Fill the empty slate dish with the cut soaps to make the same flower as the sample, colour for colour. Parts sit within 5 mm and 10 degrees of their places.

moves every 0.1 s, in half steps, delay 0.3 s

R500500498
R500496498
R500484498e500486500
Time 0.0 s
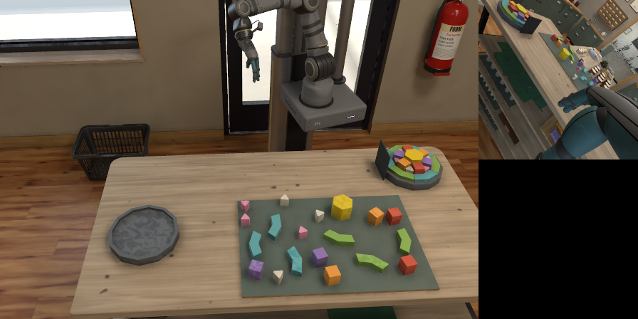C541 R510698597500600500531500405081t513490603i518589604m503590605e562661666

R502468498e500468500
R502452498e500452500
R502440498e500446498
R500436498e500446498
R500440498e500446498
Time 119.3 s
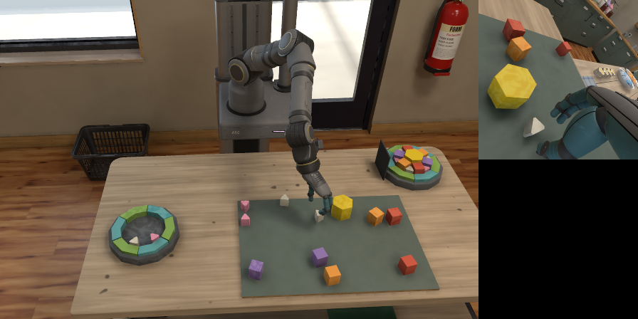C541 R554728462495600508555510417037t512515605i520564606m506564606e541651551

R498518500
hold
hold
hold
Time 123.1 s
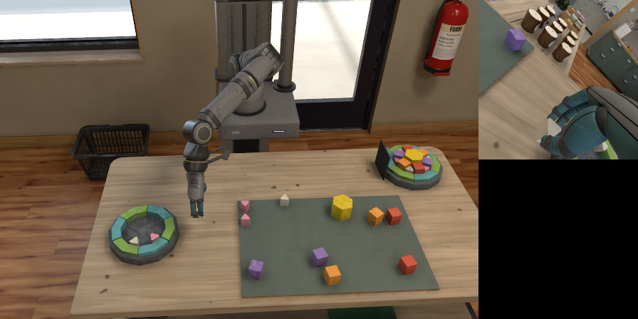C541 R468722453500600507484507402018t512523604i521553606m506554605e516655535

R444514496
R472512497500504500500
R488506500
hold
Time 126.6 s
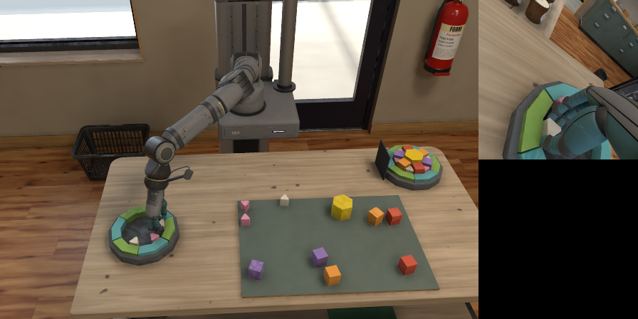C541 R444733450505599516468517407019t513522604i521553606m506554605e497672528

Rt500498500i500503500m500503500
R502488500t500492500i500509500m500508500
R504468502t500495500
R528454507500498500500
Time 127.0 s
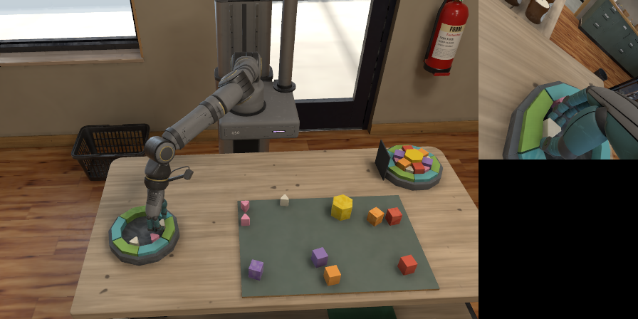C541 R444733450505599516468517407024t512520605i521556606m506557606e497672528

R565454519e570452513
R611464529500494500500e609440524
R644478540498492500500e632434539
R664490545498490500500
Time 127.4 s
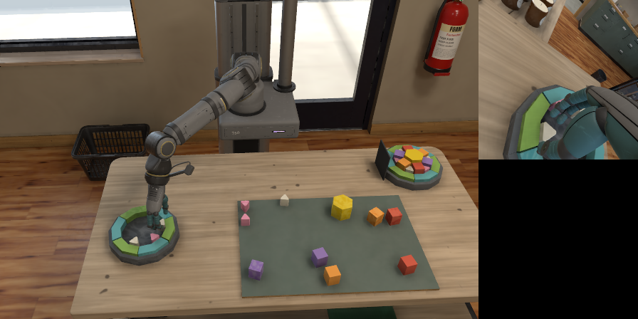C541 R448727451505599516468517407036t512515605i521564606m506564606e501667529

R672498549498490502500
R674502549498490502500
R674504551498488502500e605458584
R674504549498488500500e594470588
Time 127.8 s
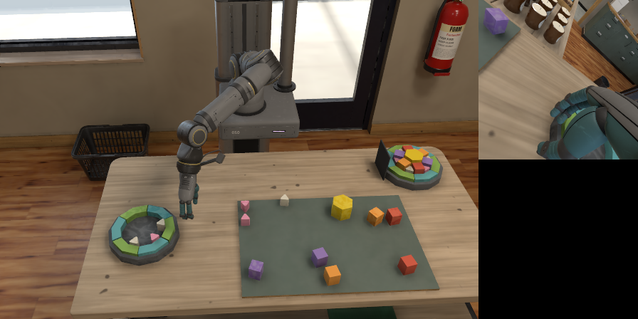C541 R473724458504599514473515405037t512515605i521564606m506564606e523656537

R674502549498486500500e586480590
R674502549498486500500e578486591
R672502549498488500500e572494591
R668504547498488500500e567504587
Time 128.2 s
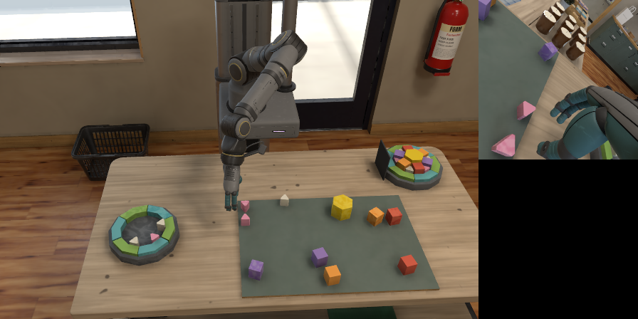C541 R499725465502599512478513403037t512515605i521564606m506564606e536650547

R658504544498490500500e559514582
R642502540498492500500e551520572
R623500533498494500500e542522560
R597500526e532520545
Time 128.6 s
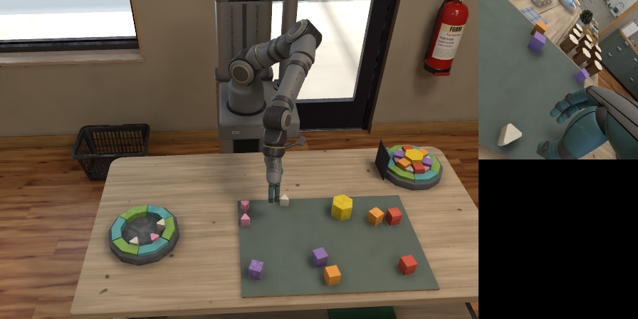C541 R531726474500599511486511402037t512515605i521564606m506564606e551650566

R571500519e523516533
R545502514500498498500e513512521
hold
R508500502
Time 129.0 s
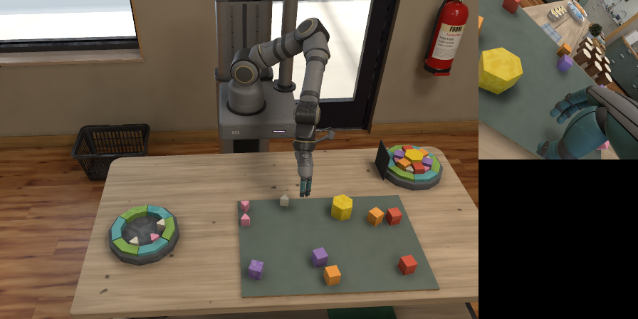C541 R549726479500600509489509401037t512515605i521564606m506564606e557653575

hold
hold
hold
hold
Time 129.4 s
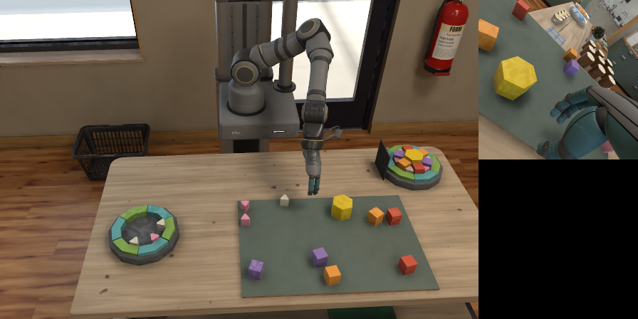C541 R553726480500600510489510401037t512515605i521564606m506564606e558654577

hold
R496500498
R494498498
hold
hold
R498500500
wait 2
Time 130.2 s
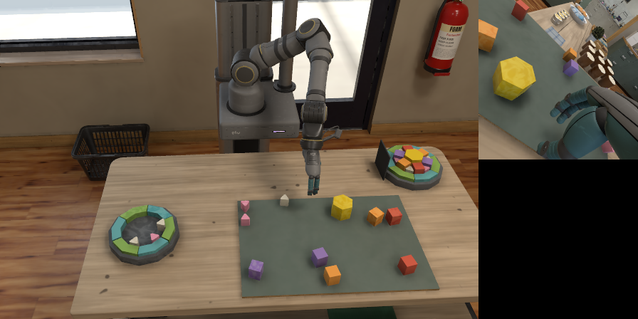C541 R552726480501600510489510401037t512515605i521564606m506564606e558654576

B500496500
B500483500
B500467500
B500455500
B500453500
B500460500
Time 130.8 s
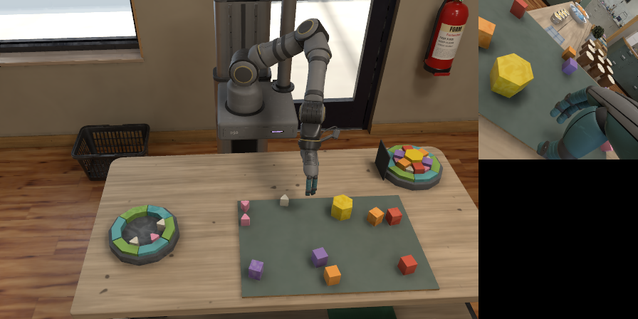C541 R549726480500600510489509401037t512515605i521564606m506564606e555654576

B500476500
hold
hold
hold
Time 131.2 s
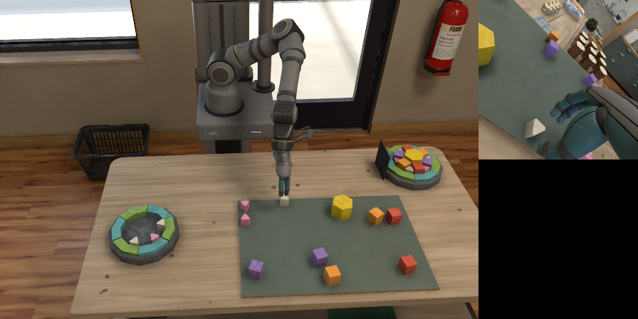C541 R530726479501600510489510401037t512515605i521564606m506564606e538654575

hold
hold
R506508494
R514520491
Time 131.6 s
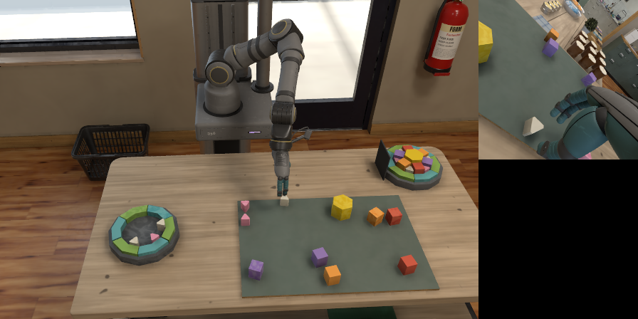C541 R530726479501600510489510401037t512515605i521564606m506564606e536654575

R514536489498498498500
R510544492
R502544496
R500536498
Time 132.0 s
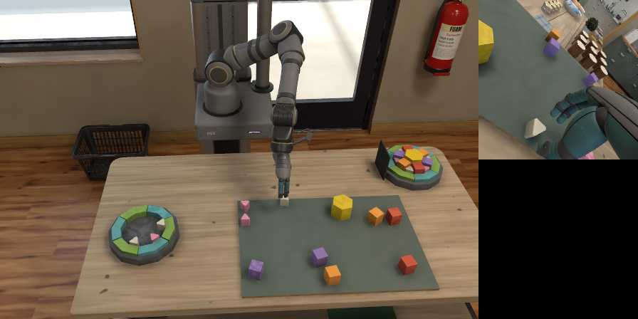C541 R532729478501600509490509401037t512515605i521564606m506564606e536656574

R498522500
hold
hold
hold
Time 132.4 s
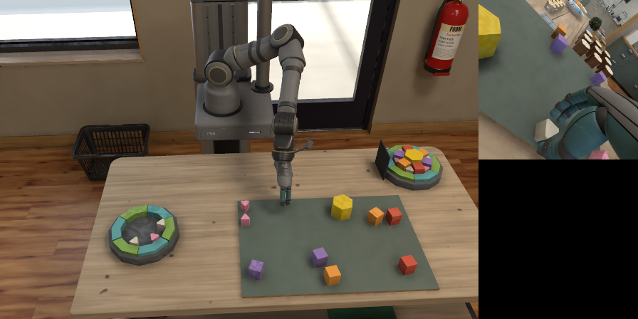C541 R533735477501600509490509401037t512515605i521564606m506564606e537657572

Rt500504500i499495500m500496500
Rt500506500i499492500m500494500
hold
R498498498t500505500i500492500m500494500
Rt500505500i500492500m500494500
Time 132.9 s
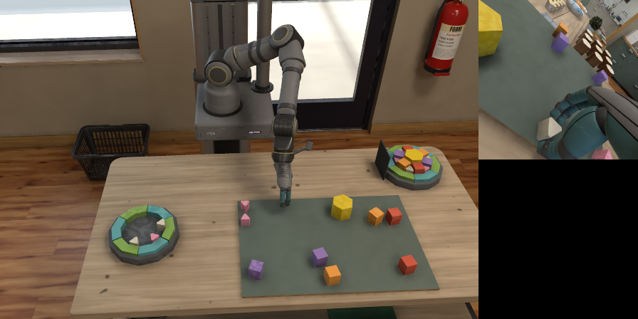C541 R533736478501600509490509401033t512516605i520562606m506562606e537657572

Ri500492500m500494500
Rt501500500i500497499m500494500
Rt501504499i500495498m499498499
Rt501509498i499494498m499497498
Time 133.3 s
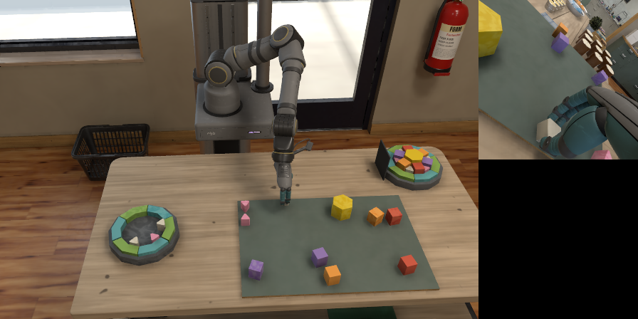C541 R533736477501600509490509401020t512521605i520553607m506555606e537657572

Rt501515496i499493498m499497498
Rt501516496i498492498m500495498
hold
Ri498491497
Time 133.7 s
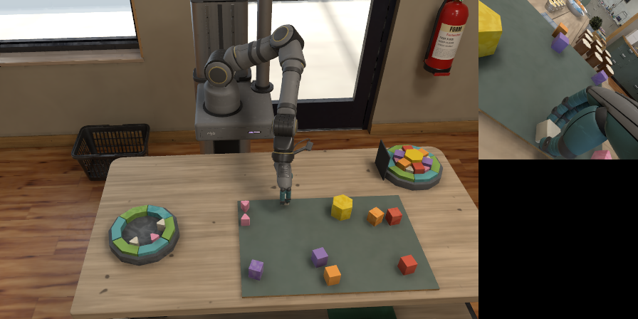C541 R533736477501600509490509401019t512521605i521551606m505553605e537657572

Rt502514497
hold
hold
R496478500
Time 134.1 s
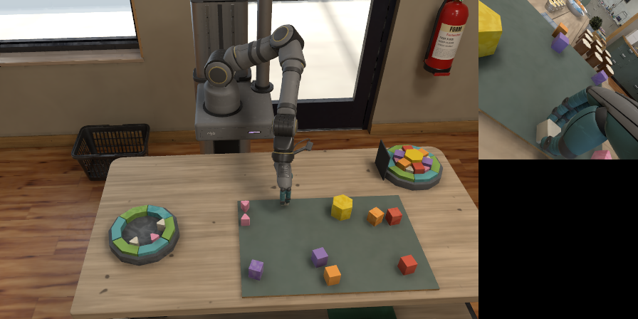C541 R533736477501600509490509401018t512522605i520552606m506553605e537657572

R486456497
R452444490500502500500e484474499
R411448482500504500500e471466483
R367460473500508500500e458462462
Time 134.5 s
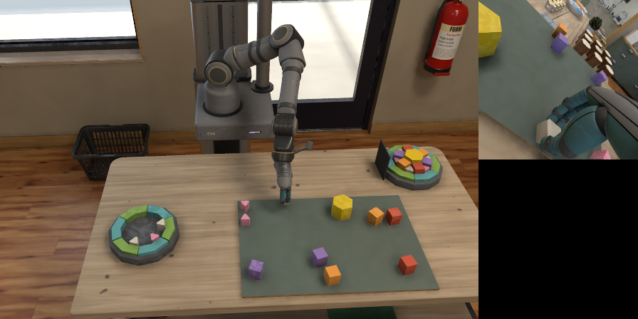C541 R532734477501600509490509401018t512522605i520551606m506553605e537657572

R339474469500510500500e446462446
R325484467500512500500e439468435
R321490467500512500500e435476429
R319490465498512500500e431484425
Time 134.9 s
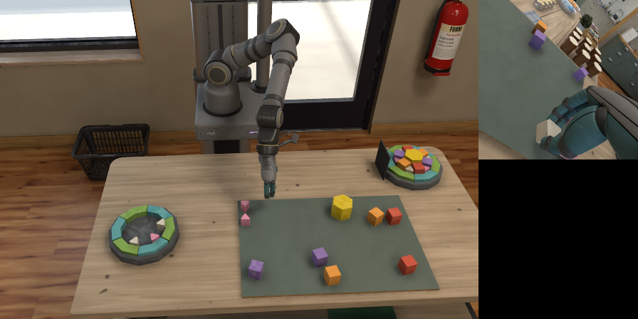C541 R514725474502600508487509401018t512522605i520551606m506553605e530650568

R319492465498514502500
R321492465498514502500
R321492467498514500500
R321492467498514500500e415522424
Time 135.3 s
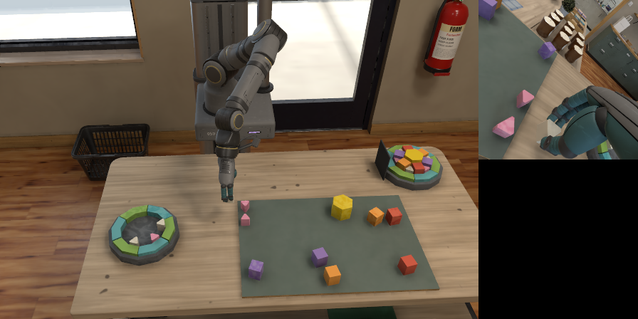C541 R488724469502600508481508402018t512522605i520551606m506553605e522647558

R321492467498514500500e411532426
R329494467498512502500e409540430
R339494469498510502500e404540440
R361498474498508500500e410542450
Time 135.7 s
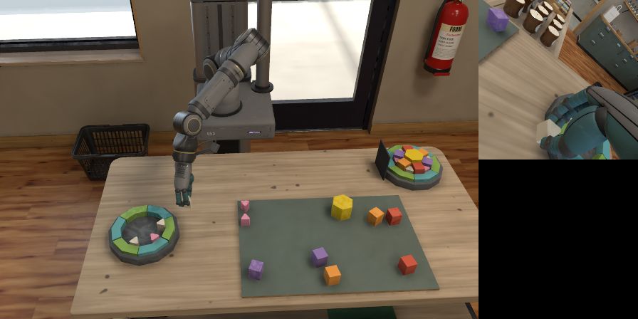C541 R458723463503600507473508404018t512522605i520551606m506553605e508648545

R385502479498506500500
R417510485
R446514490
R472512495
